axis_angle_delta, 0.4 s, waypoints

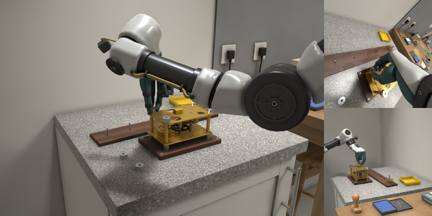R 572 -327 977, 0 1 -100, 17 -99 -1, 12, tips 16 33 124, 24 62 126, 6 59 125, -10 40 64, -21 39 58. Base. Camera 198 306 1227, 45 -83 -32, -88 -48 0

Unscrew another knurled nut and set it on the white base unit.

position: 0.0 -0.1 0.0; rotation: 0.00 -0.01 1.00 55.3; gripper: 0.0; thumb: -0.1 1.1 -0.3; index: -0.2 -1.0 -0.3; middle: 0.0 -0.3 -0.2; ring: 0.0 0.0 -0.5; little: 0.1 0.0 -0.3
base: 0.0 0.0 0.0
